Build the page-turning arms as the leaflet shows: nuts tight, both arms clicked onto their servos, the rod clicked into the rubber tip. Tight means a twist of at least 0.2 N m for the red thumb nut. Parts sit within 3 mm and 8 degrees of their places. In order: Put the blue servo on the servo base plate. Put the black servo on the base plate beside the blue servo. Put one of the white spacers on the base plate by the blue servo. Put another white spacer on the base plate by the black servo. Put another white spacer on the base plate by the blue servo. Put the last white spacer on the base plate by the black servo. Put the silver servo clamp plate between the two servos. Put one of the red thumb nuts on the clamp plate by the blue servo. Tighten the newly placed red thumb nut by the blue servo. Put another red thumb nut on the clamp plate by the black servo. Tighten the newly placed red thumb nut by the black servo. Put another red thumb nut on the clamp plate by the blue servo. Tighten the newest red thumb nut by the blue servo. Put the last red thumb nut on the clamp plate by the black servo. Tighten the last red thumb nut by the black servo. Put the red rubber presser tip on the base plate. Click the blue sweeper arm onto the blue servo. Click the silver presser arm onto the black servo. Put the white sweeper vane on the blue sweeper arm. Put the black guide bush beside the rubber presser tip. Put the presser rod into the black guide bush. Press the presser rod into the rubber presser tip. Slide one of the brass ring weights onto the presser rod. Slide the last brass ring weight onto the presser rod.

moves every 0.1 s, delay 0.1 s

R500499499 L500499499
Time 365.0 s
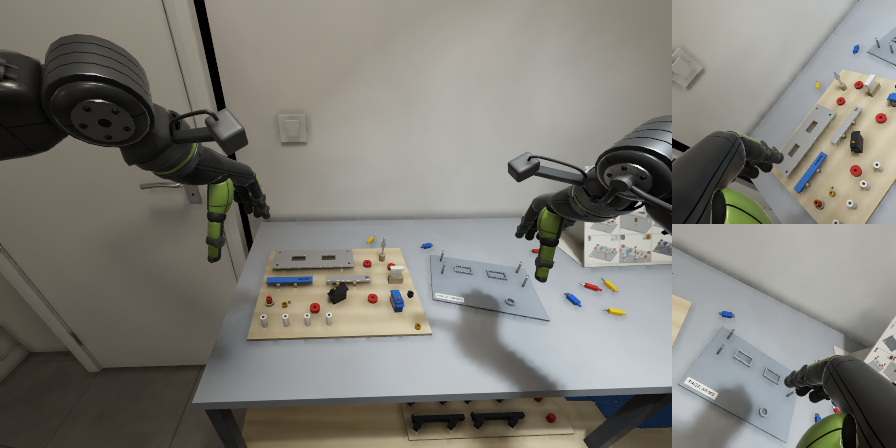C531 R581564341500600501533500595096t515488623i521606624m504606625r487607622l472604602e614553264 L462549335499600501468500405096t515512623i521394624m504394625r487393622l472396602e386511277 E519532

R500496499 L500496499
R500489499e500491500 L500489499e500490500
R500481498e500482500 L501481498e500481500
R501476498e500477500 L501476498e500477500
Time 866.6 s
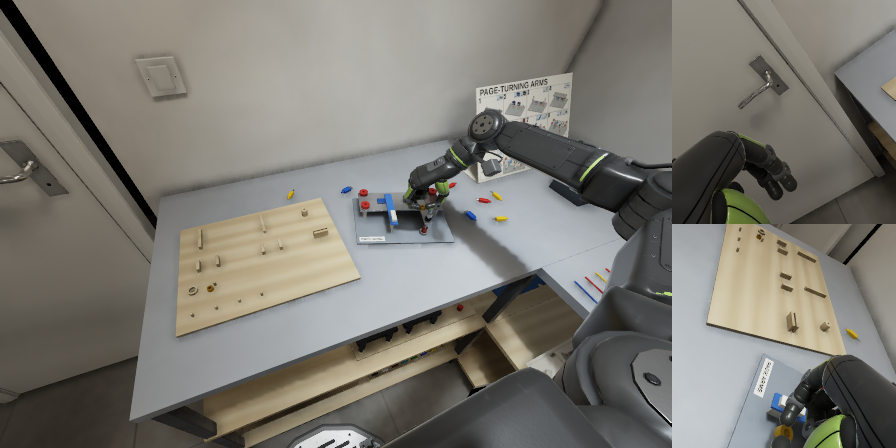C545 R553607377504600493401505511002t518533606i519558609m506544567r490541560l479540554e604552313 L362552283500600500540500408033t515477624i524430625m506429625r490460566l479461560e370540194 E477546

R520501512499500499500
R511505506
R503507501
R500504499
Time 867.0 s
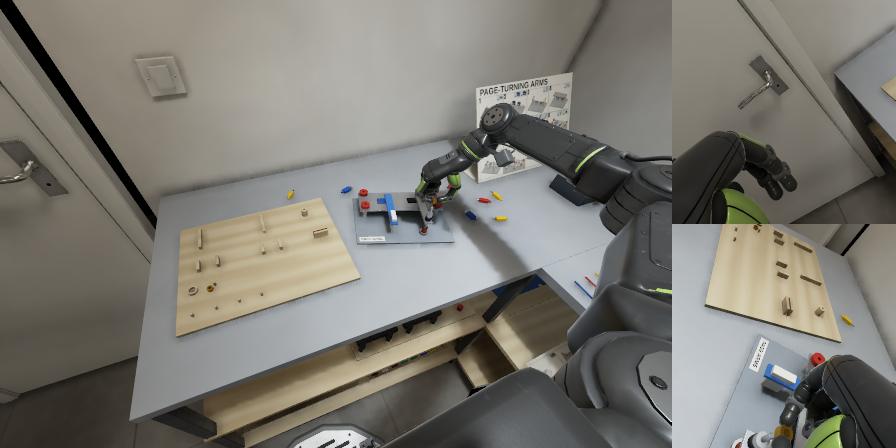C545 R560608382505600492401506511002t518533606i519558609m506544567r490541560l479540554e601552315 L362552283500600500540500408033t515477624i524430625m506429625r490460566l479461560e370540194 E477546

hold
hold
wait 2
R500500499504500501500
R500501498507500503500
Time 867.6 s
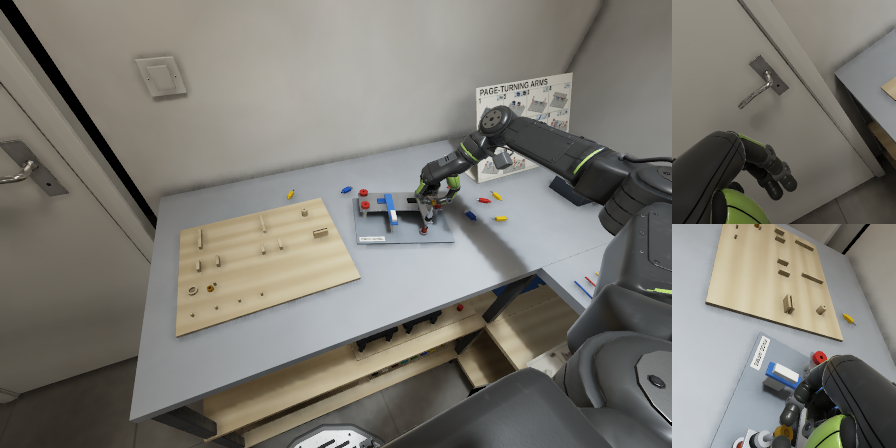C545 R560609382505600492401506511002t518533606i519558609m506544567r490541560l479540554e601552316 L362552283500600500540500408033t515477624i524430625m506429625r490460566l479461560e370540194 E477546

R500502497507500504500
R501502497507500503500
R500502498508500503500
R500501498508500504500
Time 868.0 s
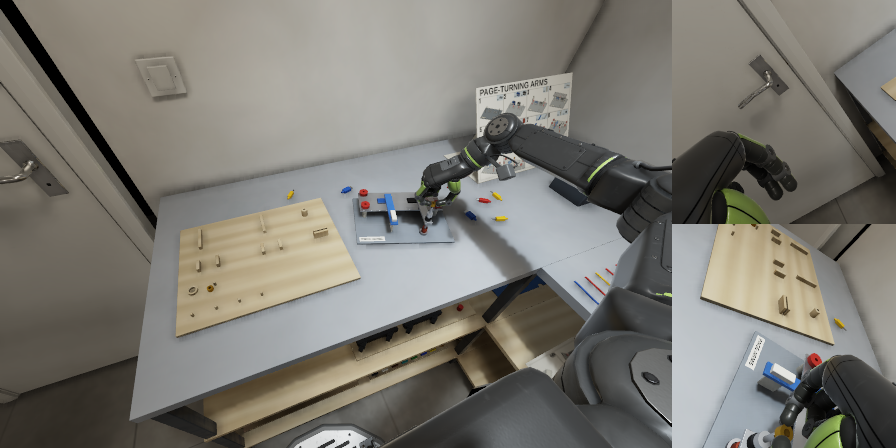C545 R559610382501600502401501511002t518533606i519558609m506544567r490541560l479540554e605553311 L362552283500600500540500408033t515477624i524430625m506429625r490460566l479461560e370540194 E477546

hold
hold
hold
hold
hold
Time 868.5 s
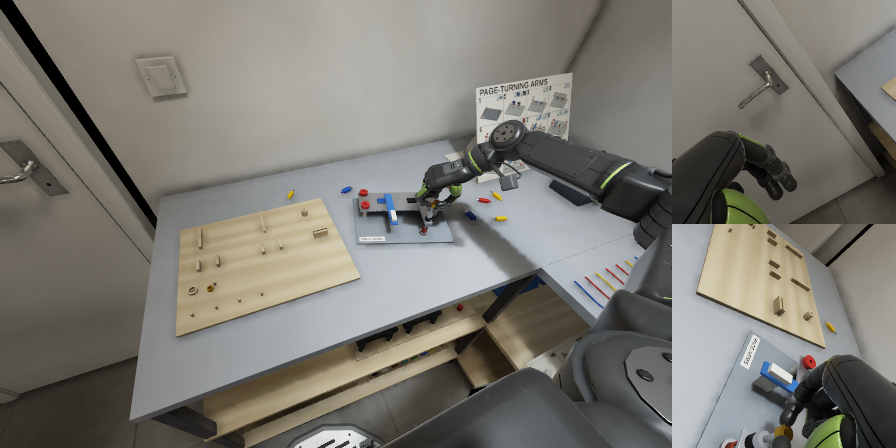C545 R559611382497600509401496511002t518533606i519558609m506544567r490541560l479540554e608553308 L362552283500600500540500408033t515477624i524430625m506429625r490460566l479461560e370540194 E477546

hold
hold
R499499499
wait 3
R501499498
R502500498
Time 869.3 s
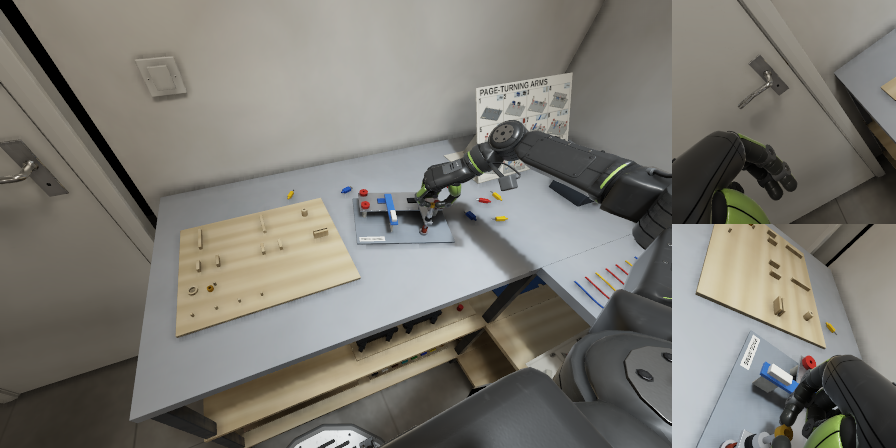C545 R559611382497600509401496511002t518533606i519558609m506544567r490541560l479540554e607553308 L362552283500600500540500408033t515477624i524430625m506429625r490460566l479461560e370540194 E477546

hold
R501500499
R500500499
R500501499t500502500i501495497r499501499l500500499
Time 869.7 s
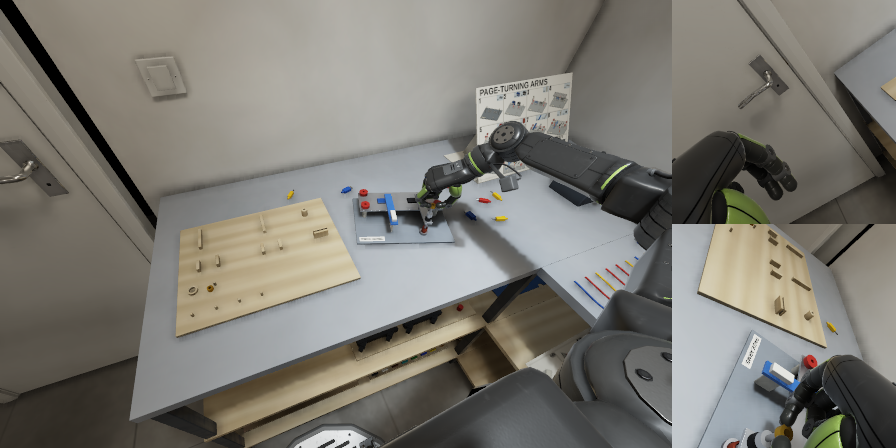C545 R559611381497600509401496511002t518533606i519558609m506544567r490541560l479540554e608553308 L362552283500600500540500408033t515477624i524430625m506429625r490460566l479461560e370540194 E477546

R500501499
R500502499
hold
hold
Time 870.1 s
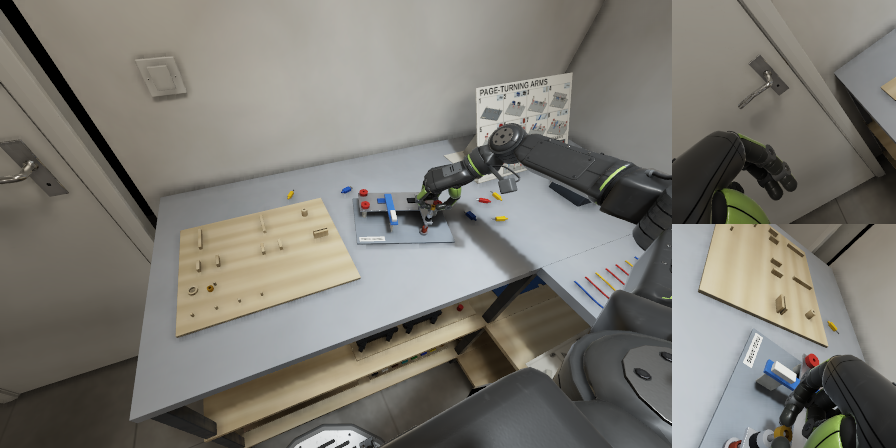C545 R559612381497600509401496511003t518533607i519557608m506544567r490542559l478540553e608553308 L362552283500600500540500408033t515477624i524430625m506429625r490460566l479461560e370540194 E477546

hold
R500505498503500499500t501506497i501494496
R500510498506500497500t501508496i501492495m500500498r500501499l500501499
R500509498t501509496r500501498
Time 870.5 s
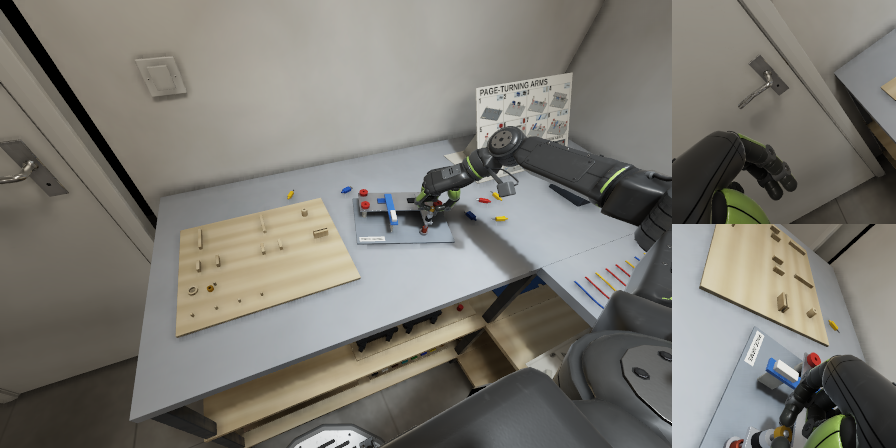C545 R559614381499599512401497511002t518533607i519557608m506544566r490542559l478540553e608553308 L362552283500600500540500408033t515477624i524430625m506429625r490460566l479461560e370540194 E477546

R500504499t500506497i501494496m500500497r500501498l500501498
R500501499t500504498i501496498
Rt500503498i501497498m500501500
Rt500501499i500499499m500500501l500500501
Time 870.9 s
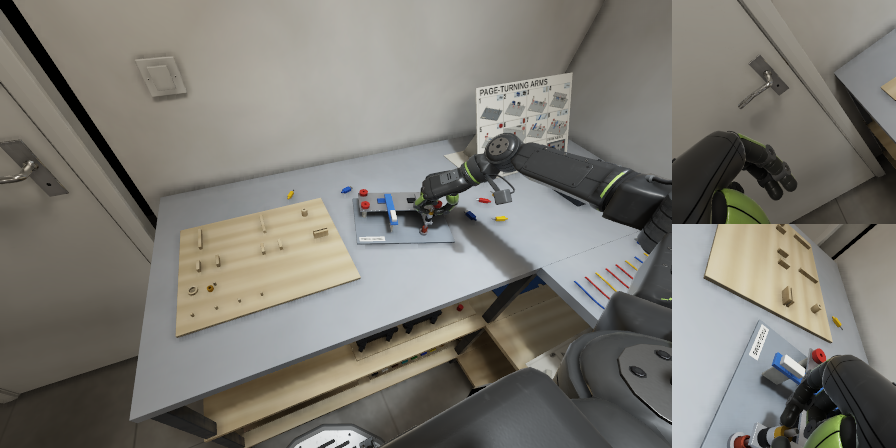C545 R559616381500599514401498511002t518533607i519557608m506544563r490543557l478542551e608554307 L362552283500600500540500408033t515477624i524430625m506429625r490460566l479461560e370540194 E477546

Rt500499500i499501500r500500501
Rt500496502i499503500
Rt500494502i499505500
Rt500493500i499508499m500499504r500500502l501498503
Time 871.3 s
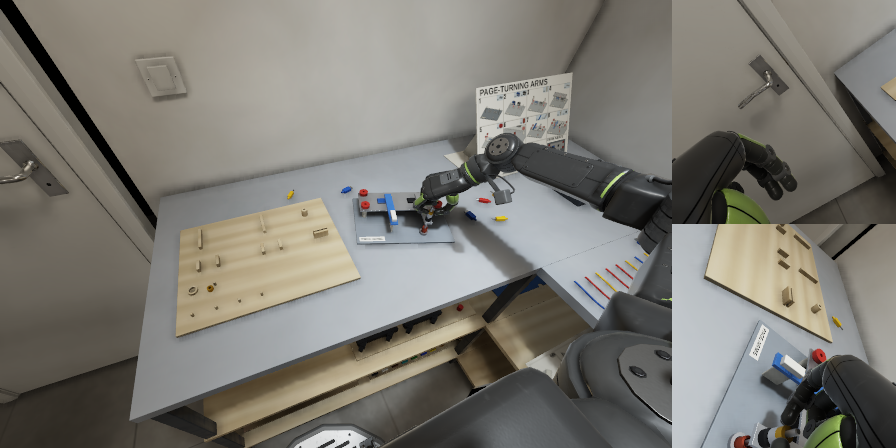C545 R559616381500599514401498511006t517531608i518559608m506544564r490543558l478542552e609554307 L362552283500600500540500408033t515477624i524430625m506429625r490460566l479461560e370540194 E477546

Rt500497499m500500506r500498506l500499503
Rt500500498m500500506l501498505
Ri500501500m500500506r500500503l501499504
Rr500500502
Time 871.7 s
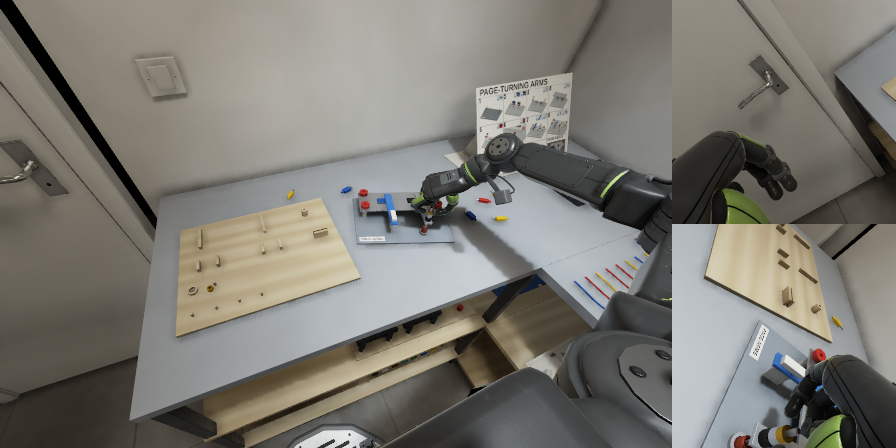C545 R559616381500599514401498511013t518527607i517567608m506544571r490541563l478539557e609554307 L362552283500600500540500408033t515477624i524430625m506429625r490460566l479461560e370540194 E477546

Rr500500502l500500502
Rl500500501
hold
R500497499r500499501
R496485498
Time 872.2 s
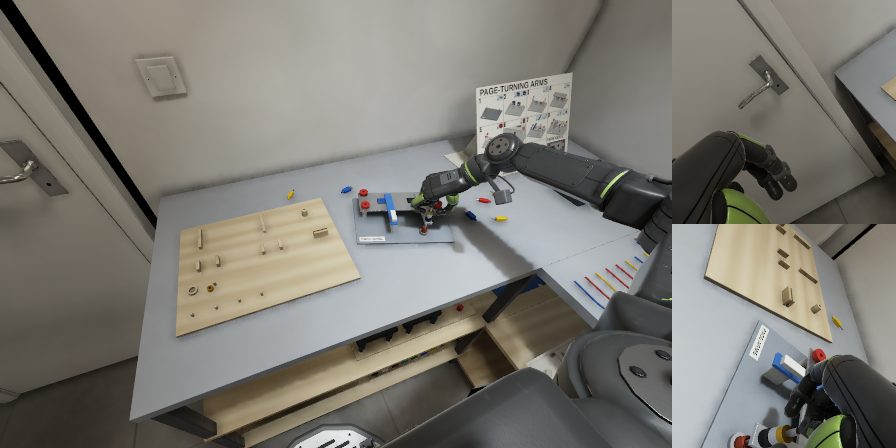C545 R559616381500599514401498511012t518527606i517567608m506543574r490541565l478539559e609554307 L362552283500600500540500408033t515477624i524430625m506429625r490460566l479461560e370540194 E477546

R489475496500501500500
R474480491500503500500
R460492485499504500500
R454498484498504500500
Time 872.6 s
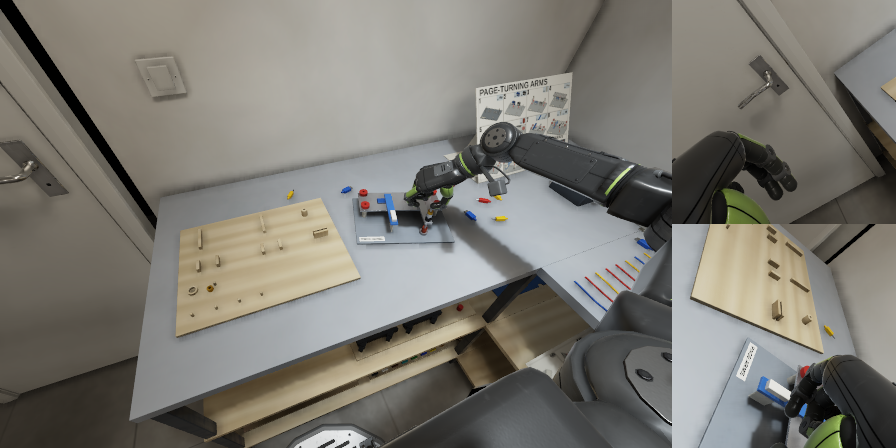C545 R551609379501599514401499514012t518527606i517567608m506543574r490540566l478539559e609552306 L362552283500600500540500408033t515477624i524430625m506429625r490460566l479461560e369540194 E477546

R454499484499504500500e493498509
R454499484499504501500
R455498484499504501500
R454499484498504501500
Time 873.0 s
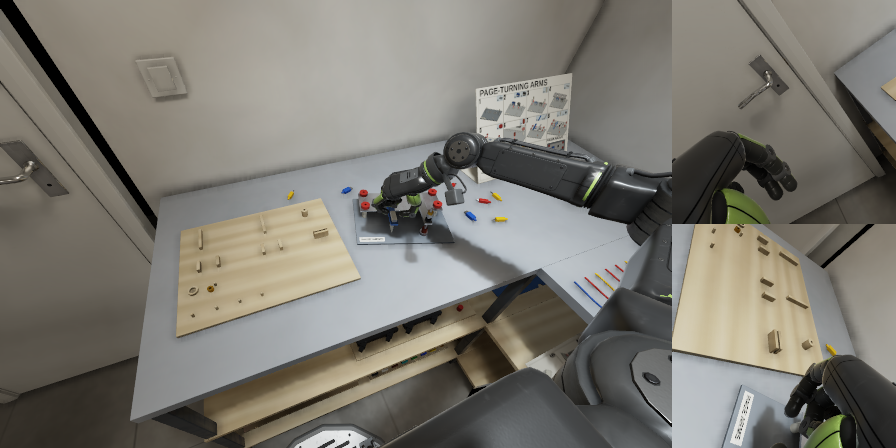C545 R531609372501599512402499520012t518527606i517567608m506543574r490540566l478539559e606552310 L362552283500600500540500408033t515477624i524430625m506429625r490460566l479461560e370540194 E477546

R453499484499505501500
R452500483499505500500e480500519
R450499482499504501500e476499521
R450498482498504501500
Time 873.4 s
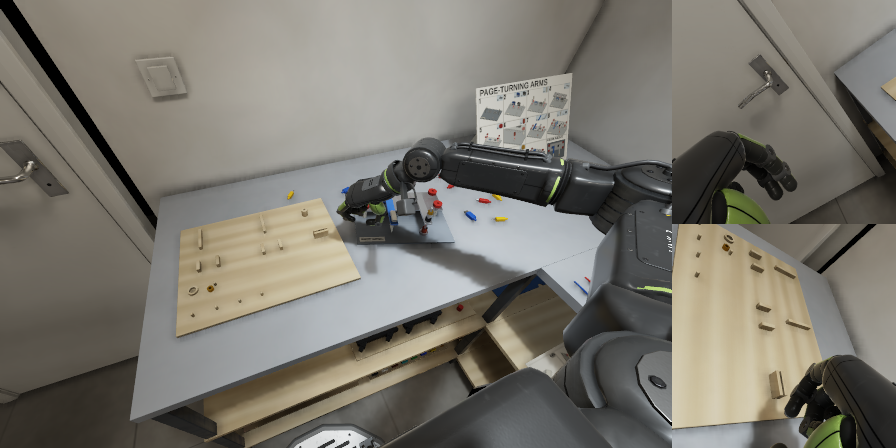C545 R510609365502600509404499526012t518527606i517567608m506543574r490540566l478539559e599553317 L362552283500600500540500408033t515477624i524430625m506429625r490460566l479461560e370540194 E477546

R451499482498505501500
R451499482499505501500
R452499483499504501500
R451499483499504500500e459503519
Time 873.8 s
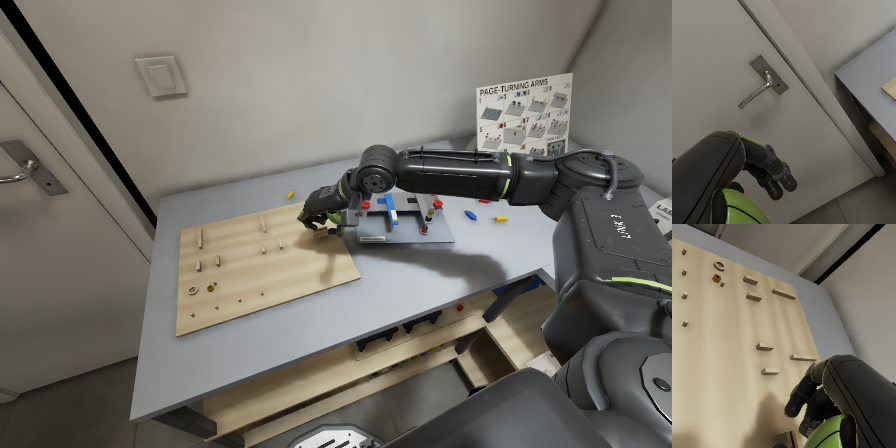C545 R488609357501600507406499533012t518527606i517567608m506543574r490540566l478539559e585554327 L362552283500600500540500408033t515477624i524430625m506429625r490460566l479461560e370540194 E477546

R450499482499504500500e457502517
R451499482499505501500e455503514
R452499483499505501500e455504511
R454499484499504501500e454504508
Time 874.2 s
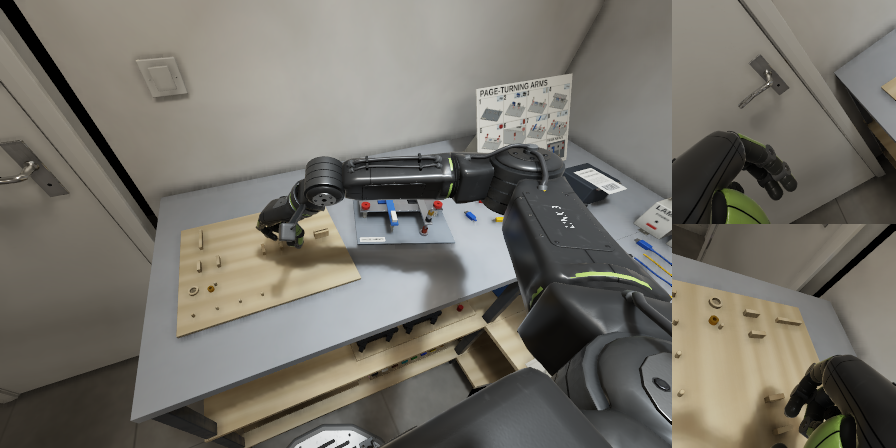C545 R463610349501600504408500540012t518527606i517567608m506543574r490540566l478539559e561556335 L362552283500600500540500408033t515477624i524430625m506429625r490460566l479461560e370540194 E477546

R455498484499504501500e454503505
R456499484499504501500e454502502
R457500484499504501500
R457500484499505501500
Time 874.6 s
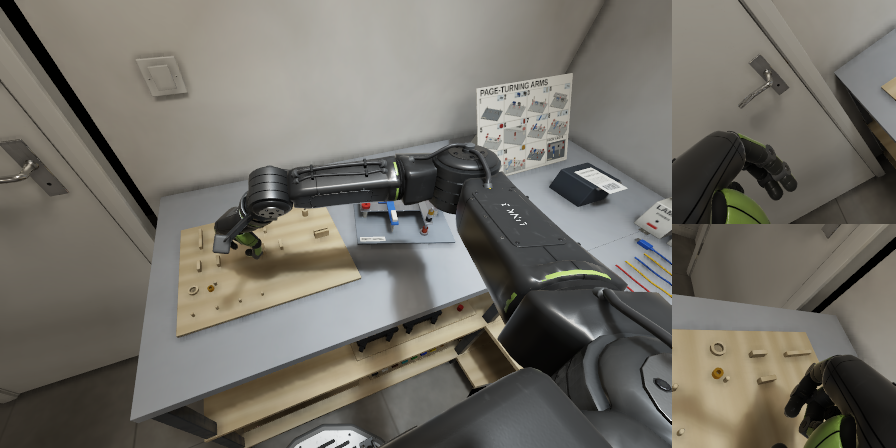C545 R446610343501600502410500545012t518527606i517567608m506543574r490540566l478539559e546556336 L362552283500600500540500408033t515477624i524430625m506429625r490460566l479461560e370540194 E477546

R457503484499504501500
R464509487499503501500
R474516490499503501500
R486524494500502501500e483512493
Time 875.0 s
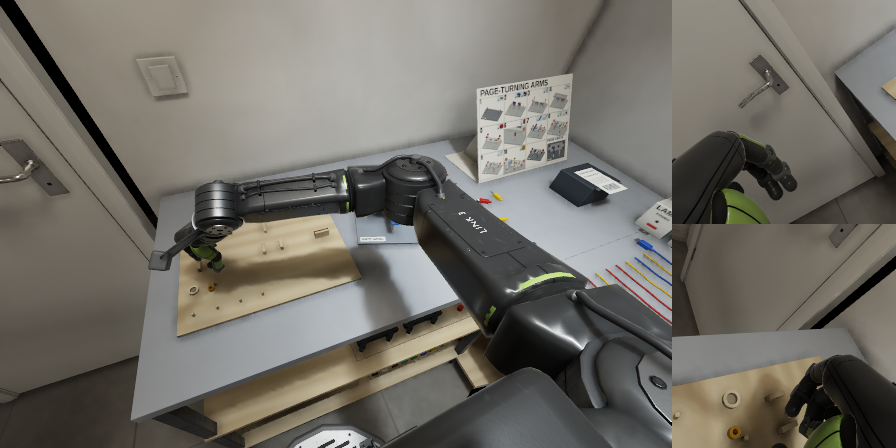C545 R429613337500600500413500550012t518527606i517567608m506543574r490540566l478539559e528559334 L363552283500600500540500408033t515477624i524430625m506429625r490460566l479461560e371540194 E477546

R495531497e491515494
R499533499e496518494
R501530499e498516495
R502518500e498510497
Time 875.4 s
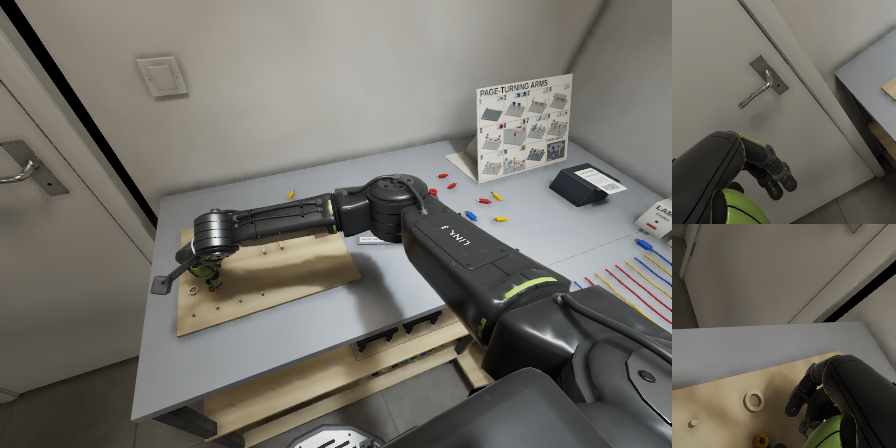C545 R425627336500600500414500551012t518527606i517567608m506543574r490540566l478539559e522566331 L363552283500600500540500408033t515477624i524430625m506429625r490460566l479461560e370540194 E477546

R501505499
hold
hold
hold
hold
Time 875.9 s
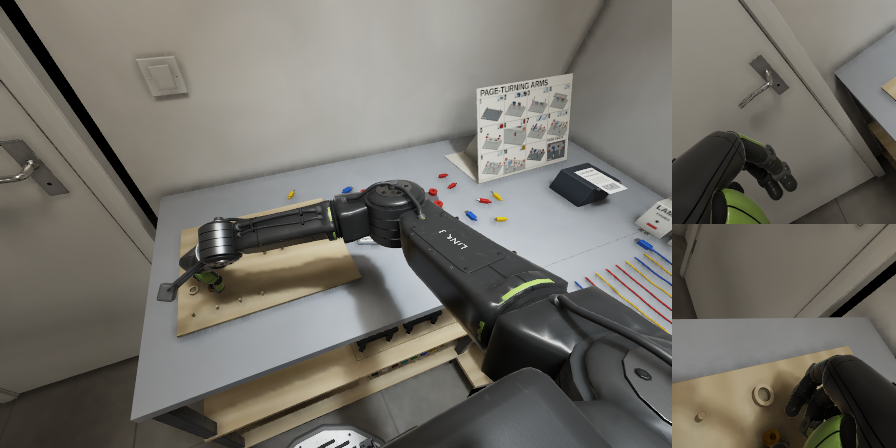C545 R425630336500600500414500551012t518527606i517567608m506543574r490540566l478539559e522568330 L363552283500600500540500408033t515477624i524430625m506429625r490460566l479461560e370540194 E477546

R502499501
hold
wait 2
R502506499
R501514499500499499500
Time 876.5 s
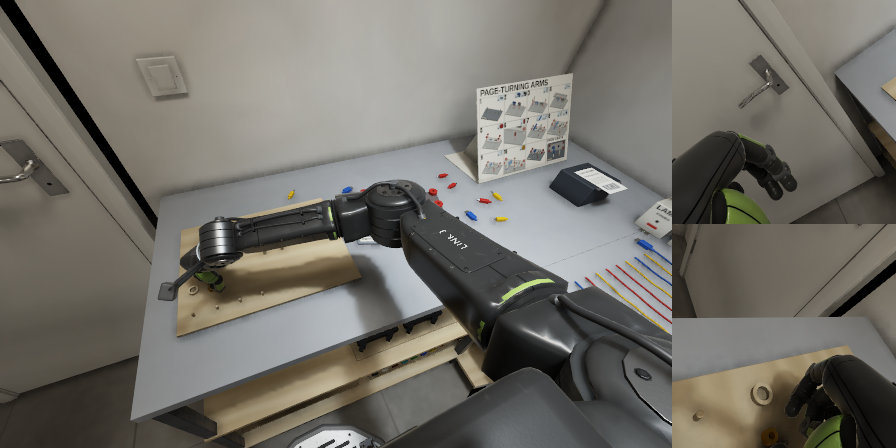C545 R426630336500600500414500551012t518527606i517567608m506543574r490540566l478539559e522568330 L363552283500600500540500408033t515477624i524430625m506429625r490460566l479461560e370540194 E477546

R501514499
R501509499
hold
hold
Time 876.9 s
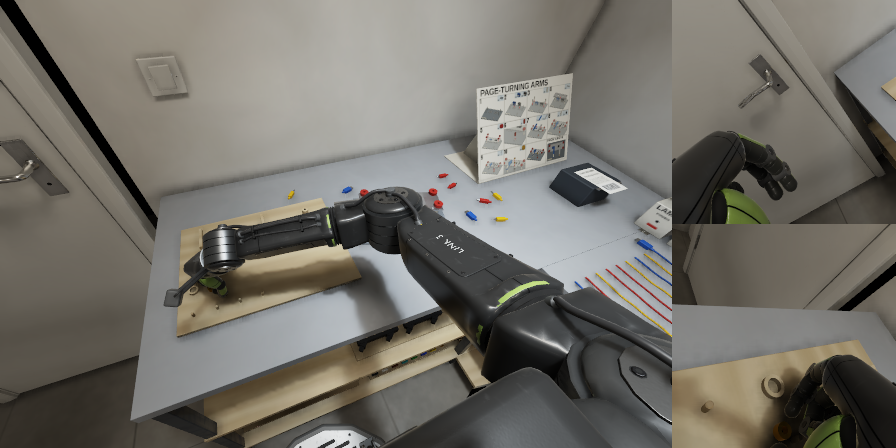C545 R426635336501600500413501550012t518527606i517567608m506543574r490540566l478539559e522571329 L363552283500600500540500408033t515477624i524430625m506429625r490460566l479461560e370540194 E477546

Rt500505500i500495500
hold
R501499500i501495500
Ri501495500
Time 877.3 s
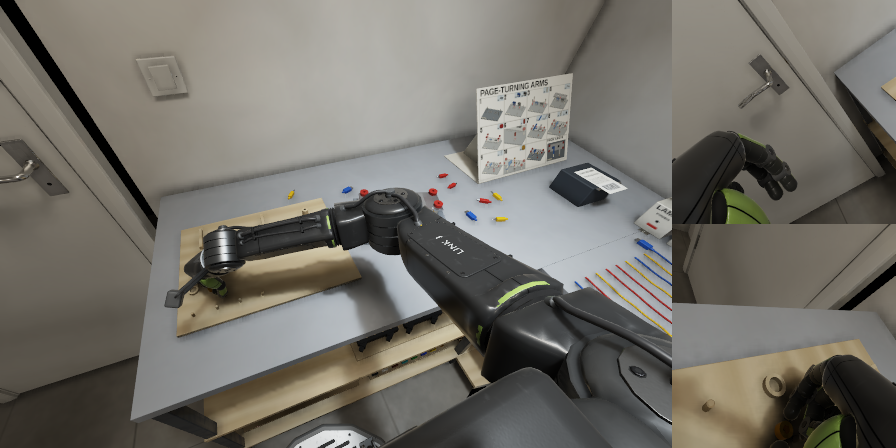C545 R426635336501600500413501550008t518531606i518563608m506543574r490540566l478539559e522571329 L363552283500600500540500408033t515477624i524430625m506429625r490460566l479461560e370540194 E477546

R501499499t500501500i501495500
Rt500501500i500495500
Ri500497500
Rt500501499i500498499r500500499
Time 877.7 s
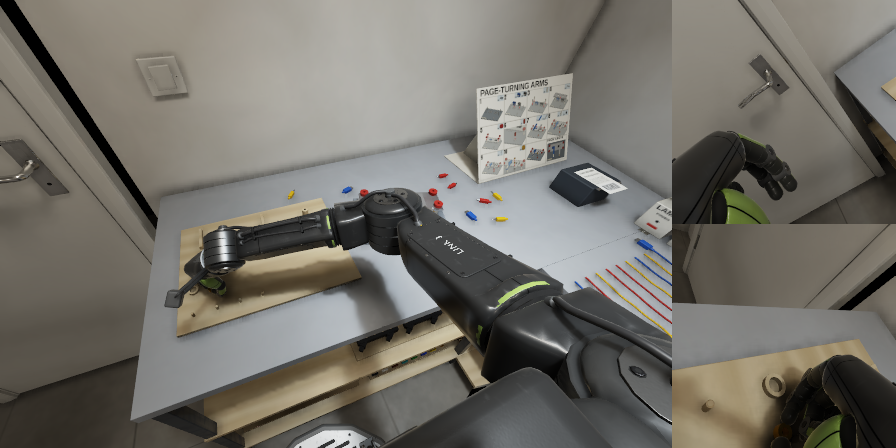C545 R426635336501600500413501550003t518532606i519558608m506543574r490540566l478539559e522571329 L363552283500600500540500408033t515477624i524430625m506429625r490460566l479461560e370540194 E477546

Rt500502498i500498498m500500497r500500497l501501498
Rt501503499i501496498
Rm500500497r500500497l501500497
Rt500503499m500500497r500500497l500500498
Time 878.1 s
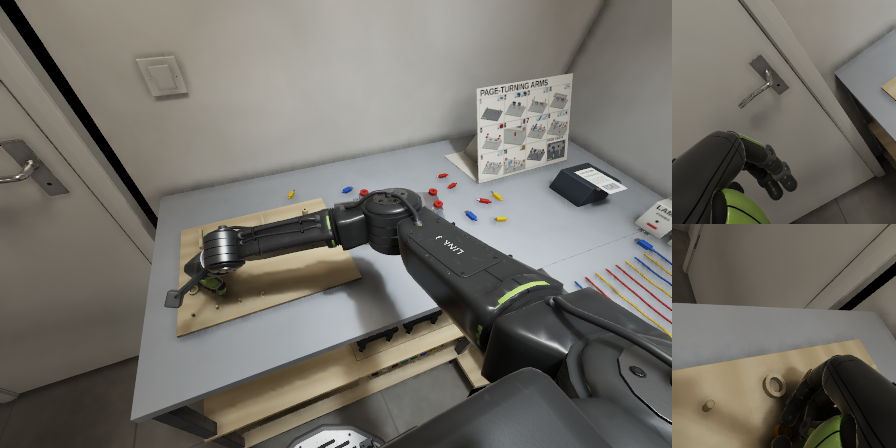C545 R426635336501600500413501550002t518533606i518558608m506544571r490540564l479540558e522571329 L363552283500600500540500408033t515477624i524430625m506429625r490460566l479461560e370540194 E477546

Rt499502499i500497499m500500497l500500498
Rr500501498l500501498
R501495500
R501492500
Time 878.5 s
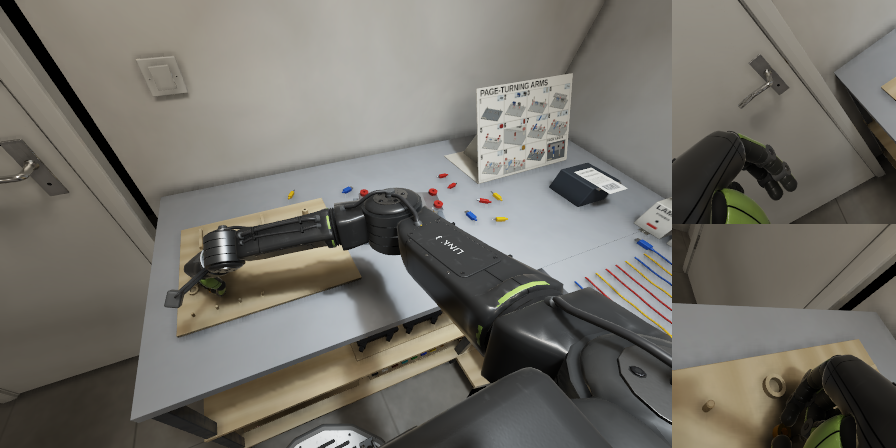C545 R426635336501600500413501550002t518534606i518558608m506544568r490540561l479540555e522571329 L363552283500600500540500408033t515477624i524430625m506429625r490460566l479461560e370540194 E477546

R501490500
R503489500
R508486502
R516484504500499500500
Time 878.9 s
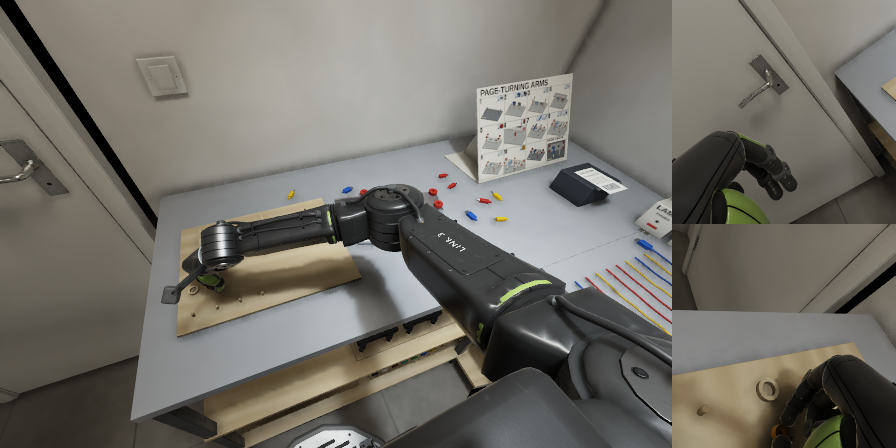C545 R426632336501600500413501550001t517534606i518558608m506543568r490541560l479541554e522570330 L363552283500600500540500408033t515477624i524430625m506429625r490460566l479461560e370540194 E477546

R531486510499497500500
R543488514499496500500e541488512
R547490516499496500500
R546491515499496500500
